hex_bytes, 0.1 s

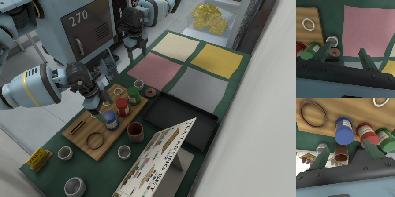R -194 593 410, 26 96 -3, 12 0 99, 90. L -75 565 721, 1 100 0, 73 -1 68, 75. Base. Camera 729, -3 78 62, 100 4 0

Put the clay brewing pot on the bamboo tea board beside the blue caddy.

7937D58058468038292E1800800800800800800513800800800
